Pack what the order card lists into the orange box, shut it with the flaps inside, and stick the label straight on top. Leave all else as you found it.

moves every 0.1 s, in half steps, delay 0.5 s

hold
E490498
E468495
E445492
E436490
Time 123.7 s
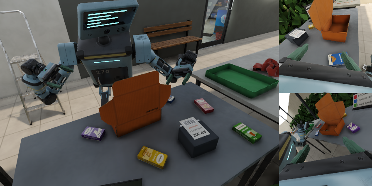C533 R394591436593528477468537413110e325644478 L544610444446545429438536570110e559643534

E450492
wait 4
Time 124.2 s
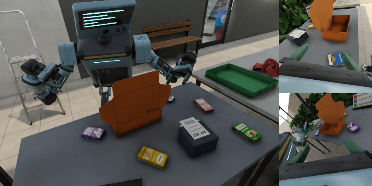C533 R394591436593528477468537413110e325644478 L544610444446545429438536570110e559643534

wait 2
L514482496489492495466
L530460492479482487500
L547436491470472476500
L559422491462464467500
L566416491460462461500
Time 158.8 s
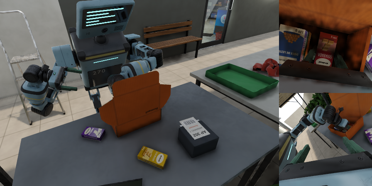C533 R414591430595528511499537407110e334644446 L476638399517592465411500455054e518582475

hold
hold
hold
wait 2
R501500496499498502500 L500492500
R505498486498498503500 L503474500
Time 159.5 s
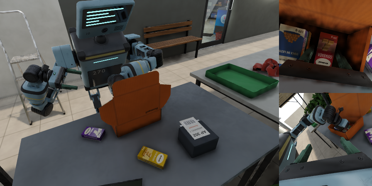C533 R414591430595528511499537407087e334644446 L476638399518592465411500454076e518582475

R508496479496496505500 L509450504
R511494476494494505500 L517428510
R513492470492492507500 L525420514500508500500
R515492461491492508500 L527424518497518500500
R518492453490490510500 L531434519497526500500
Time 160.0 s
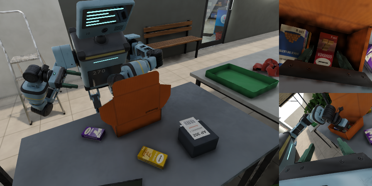C533 R414591430595529511500537407076e334644445 L476636399518592465411500454076e518582475

R519490452489490512500 L533442520496532502500
R519490449489490512500 L533446523496534502500
R520490447489488512500 L535448524494534501500e549478545
R520492447489488512500 L536450525494534501500e548484546
R520492450489490512500 L538452526496534502500
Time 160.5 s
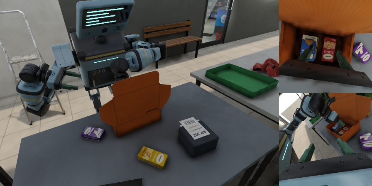C533 R418589421592536516505530405076e335636437 L482617403514592462407499463076e524573479

R520490450489490512500 L541454526496534502500
R520490450489488512500e527448468 L542454524495536504500
R520492450489488512500e520444470 L542458524496536502500
R520492447489490512500e515440474 L543458523496534502500
R520494447489490512500e521440476 L546460519496534502500
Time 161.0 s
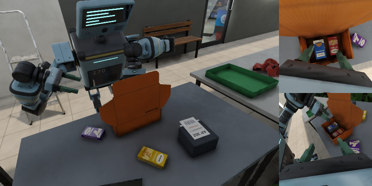C533 R423586407585548522513521403076e342624425 L491602410500590456400497495076e538567491

R521494448489490512500e523440480 L550462517496534502500
R525496451489488512500e526442482 L554466515496536502500
R523498450489488512500e529442485 L556470509494536501500
R525500451489490512500e538446486 L558478503494534501500
R528504453487490510500e543452490 L560484497496534502500
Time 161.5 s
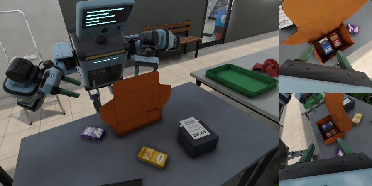C533 R429584393576560526522513403076e349610416 L503590417483588455404496528076e549568503

R529510455487490510500e543452493 L562490491496536502500
R530512457489490512500e549452495 L560498487496536502500
R529514462489490512500e552458497 L558508483494534501500
R530516467490490510500 L554520478494534501500
R528518473491492508500 L545530477496534502500
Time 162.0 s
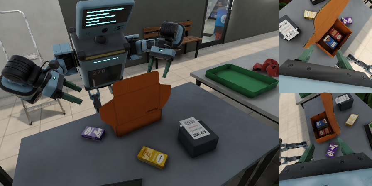C533 R436583379565571527533506406076e358593411 L518581420467585459419497559076e553569509

R522518481492494507500 L534536475496532502500
R517516488495496504500 L520538477494524501500
R515514494496498502500 L506534482496514499500
R510510500 L500522490498506499500
R504506501 L500510497
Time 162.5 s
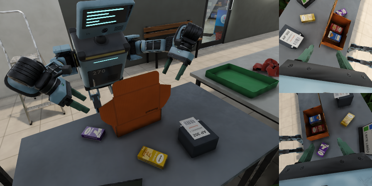C533 R444587369555579526542501409076e372581410 L534583416454583469443499582076e549571503

hold
hold
hold
hold
R511512508500498500460 L495514496500498500460
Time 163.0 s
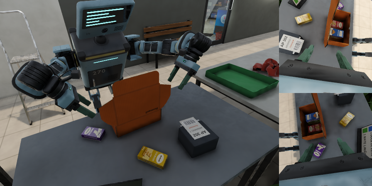C533 R448591367551582525545499411076e379579410 L537591411448582475457501590076e542573494

R524528515500498500460 L488530493500498500460
R530540517502498501460 L480542490500498500460
R531544516500498500465 L476544489500498500460
R526542515 L477538490
R520532510 L482528491
R511516506 L489516494
